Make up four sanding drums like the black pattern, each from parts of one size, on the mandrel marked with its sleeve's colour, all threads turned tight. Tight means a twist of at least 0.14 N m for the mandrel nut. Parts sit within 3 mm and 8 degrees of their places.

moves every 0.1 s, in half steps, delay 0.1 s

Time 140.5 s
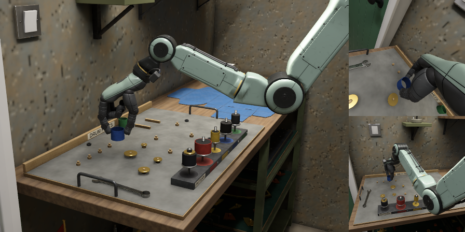C518 R466604537499600500400499506019t519530649i520584650m508553583r487549573e577574526

R604484530500494497500
R603484528
R602484531499496496500
R602484531499494496500
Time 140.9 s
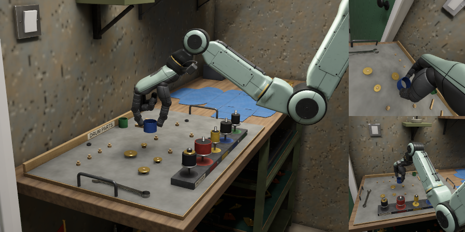C518 R488600544499600500400499503018t519530649i520584650m508553583r487549573e593582527

R602484531500494497500
R602484531500496497500
R604482530500496497500
R603482528500494497500
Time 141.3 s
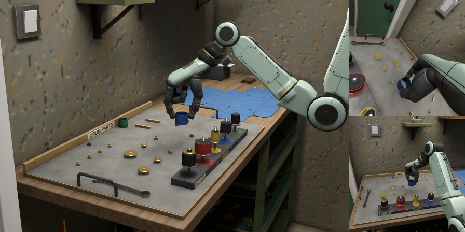C518 R511596551499600500400499499018t519530649i520584650m508553583r487549573e608585526

R601484530499494498500
R593490529499496498500
R583494527500496497500
R560502518
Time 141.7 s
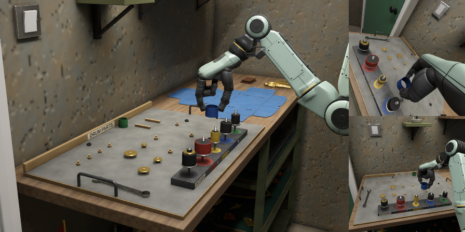C518 R533592557498600500400498496018t519530649i520584650m508553583r487549573e619587522

R532510510
R514510504
R504506502
R501502502
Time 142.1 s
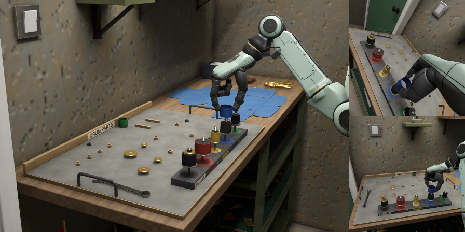C518 R542593559499600500400499494018t519530649i520584650m508553583r487549573e623587519

hold
hold
hold
hold
R501514502
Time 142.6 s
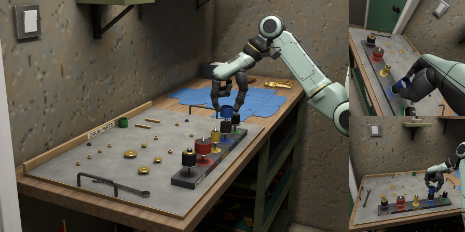C518 R542594560500600500400500494018t519530649i520584650m508553583r487549573e623587519

R501528502
R500526500
R500520500
R500524500
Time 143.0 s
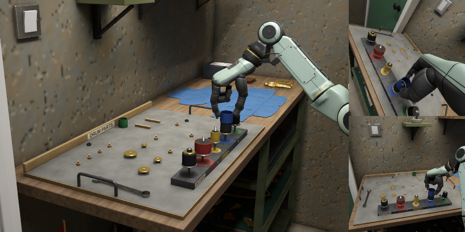C518 R543598560500600500400500494018t519530649i520584650m508553583r487549573e625587517

R500530500
R500530500t501504499m500500499
R502526499
R502516499
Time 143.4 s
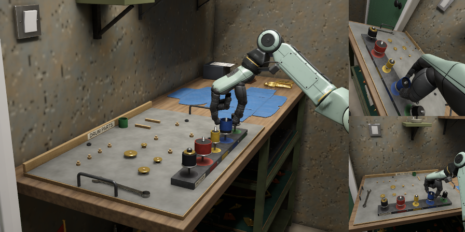C518 R543605560500600500400500494018t519530648i520584650m508553583r487549573e628587515

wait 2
Rt500503500i500497500
Rt500501500i500499500
Rt500499500i500500499
Ri500501500
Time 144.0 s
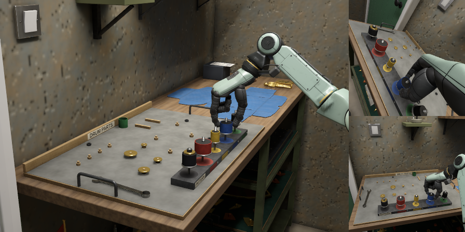C518 R543606560500600500400500494019t520530649i520584650m509553582r487549573e629587514

Rt500499500i500501500
Rt500499500i500501500
Rt500497500i500503500
hold
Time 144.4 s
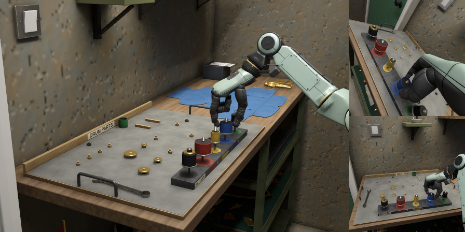C518 R543606560500600500400500494021t519529649i520586650m508553582r487549573e629587514

Rt500497500i500502500m500500503r500499502
Rt500498500m500500505r500499504
Rt500498500m499500505r500499505
Rm499500504
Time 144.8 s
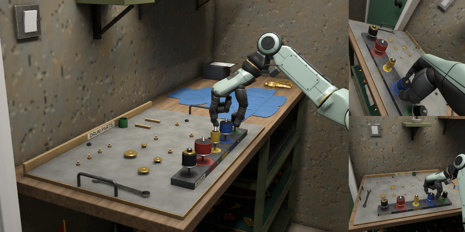C518 R543606560500600500400500494026t519525649i520588650m508552586r487548576e629587514

Rr500500502
Rm500500502
Rr500500501
R500496500
R497480503
R491464505499504498500t501502500i500499500
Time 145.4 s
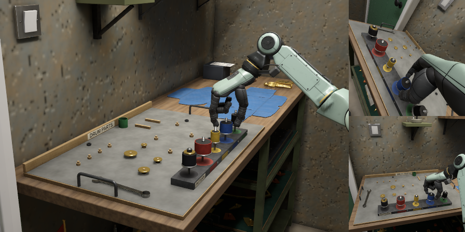C518 R543606560500600500400500494027t519524649i520589650m508552589r487548580e629587514

R478454511497516500500i500498500
R463452518497526500500t501510499i501491499m500500498r500500498
R454466523497532500500t500501500i500498500m500501500r500501500
R449486527496536501500t500506499i500494499r500500499
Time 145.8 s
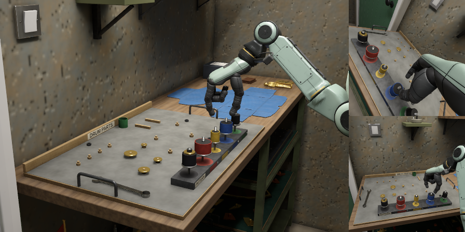C518 R538596562500600499400500506022t520527648i520586650m508552589r487548579e623587520

R449498527496536501500t499496501i499502501m500500502r500500501
R451504526496536501500m500500501
R451508526497536503500
R451510526497536503500
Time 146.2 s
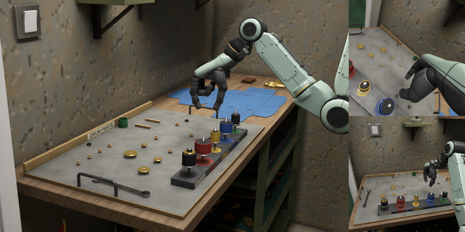C518 R527595568499600495406501533021t519528649i520585650m508552590r487548579e615586525

R451510526498536504500
R450510524498534504500
R450510524497536503500
R451510526498536504500
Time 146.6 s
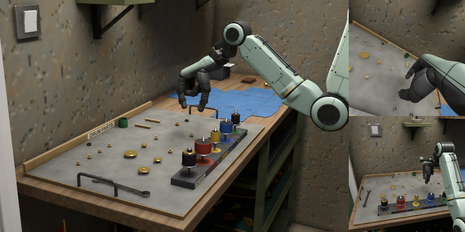C518 R515597574496600493418501557023t519527649i520586650m508552590r487548579e608585527

R451510526498536504500
R451510526498536504500
R451510526498536504500
R451510523498534504500
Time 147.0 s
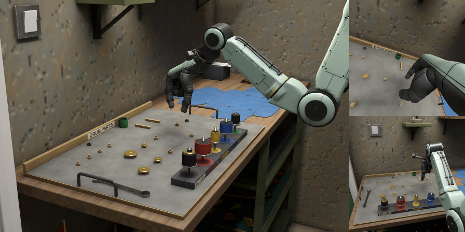C518 R504599579491599492438501578023t519527649i520586650m508552590r487548579e600583530

R453510524500534506500
R453508524500536506500
R453508524498536504500
R450510524500536503500
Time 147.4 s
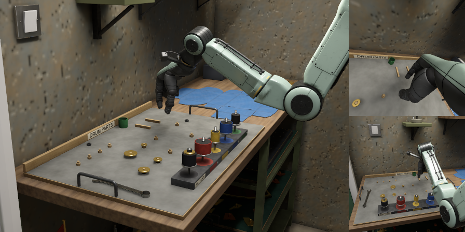C518 R493601585486599493461501592023t519527649i520586650m508552590r487548579e590580532

R450510524501536504500
R451508523501536504500
R451508523501536504500
R451508523501534504500
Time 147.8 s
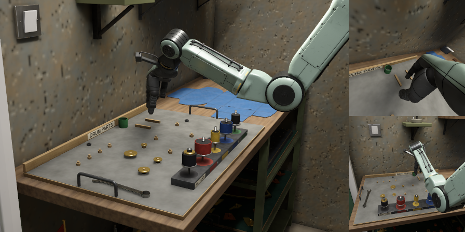C518 R481603591482598497488501599023t519527649i520586650m508552590r487548579e577573535

R451510523501534504500
R451510523502536506500
R456510522502534506500
R459510519501530504500
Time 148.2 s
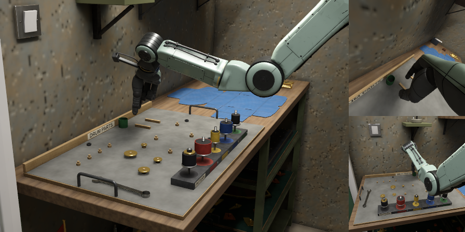C518 R470606596478598504516500599023t519527649i520586650m508552590r487548579e563563538

R465512517500524503500
R475512511500516503500
R487512506501510502500
R494506502501506502500
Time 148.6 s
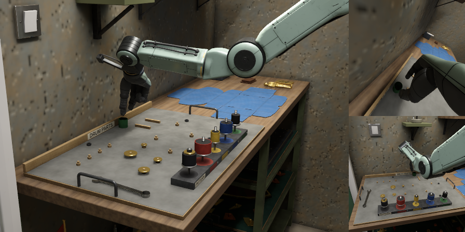C518 R462609600477597508534500594023t519527649i520586650m508552590r487548579e551552540

R498500501
hold
hold
hold
hold
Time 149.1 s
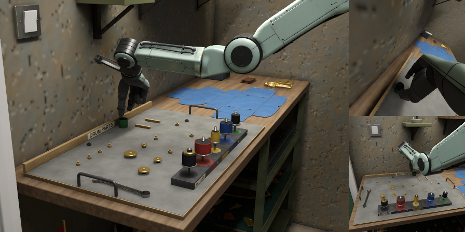C518 R461609601477597509537500593023t519527649i520586650m508552590r487548579e550550541

hold
R494512500
R490526501
R488532502
R491532502
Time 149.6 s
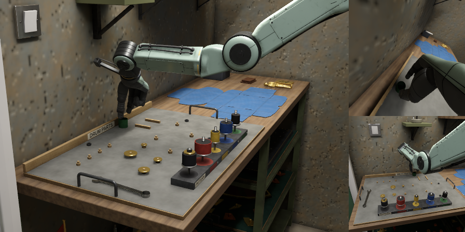C518 R460612601477597509537500593023t519527649i520586650m508552590r487548579e548548541

R498526501
R500514500
R500506500
R500502500
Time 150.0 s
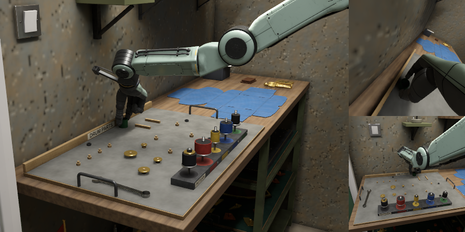C518 R459618601477597509537500593023t519527649i520586650m508552590r487548579e546545542

hold
Rt500504500i500496500
Rt500507500i501493500
Ri501493500
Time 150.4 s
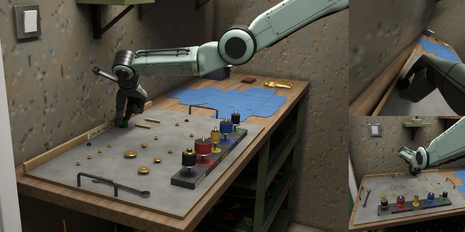C518 R459618601477597509537500593020t519528649i520584651m508552590r487548579e545544542

Rt500506500i501493500
Rt500502499i500496499
Rt500505498i500495498m500500498r500500498
Rm500499496r500500497
Rr500500496
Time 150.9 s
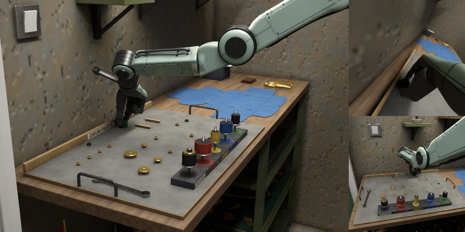C518 R459618601477597509537500593014t519532649i520579650m508553589r487548578e546544542

Rt501504499m500500496r500500497
hold
Rm500501497r500501498
R500498500
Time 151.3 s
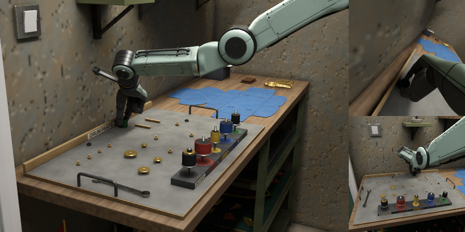C518 R459618601477597509537500593014t520532648i520579650m508553584r487548575e546544542

R503486500500498500500
R507476499500496500500
R519480497500494500500
R529488494500490500500
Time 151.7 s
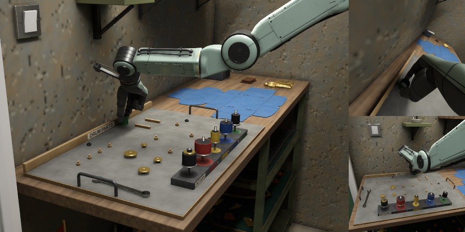C518 R460615601477597508535500594015t520532648i520579650m508553583r487549574e548548541

R535492492500486500500
R536490493500484500500
R543488492500484500500
R549488490500480500500
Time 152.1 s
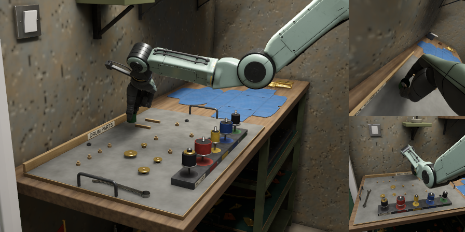C518 R468612599476597506524500597015t520532648i520579650m508553583r487549574e559560539

R553486489500478500500
R559484489500478500500
R565484487500476500500
R568482487500472500500
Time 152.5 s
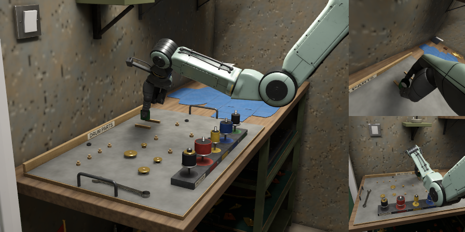C518 R481609596475597502508500600015t520532648i520579650m508553583r487549574e574571536

R575480486499470498500
R584478484499466498500
R589476482500464500500
R594474481500462500500
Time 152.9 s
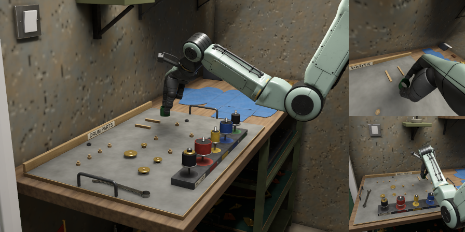C518 R499604592475597496483500598015t520532648i520579650m508553583r487549574e592580533

R594474481499462498500
R594476481499462498500
R594476481499462498500
R592476482499462498500
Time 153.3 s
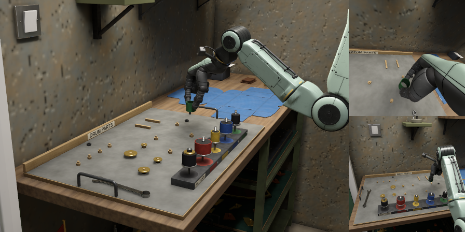C518 R520598588478597489455499589015t520532648i520579650m508553583r487549574e610585527

R592476482499462498500
R592476482497462500500
R589480482497464500500
R582488483499466498500
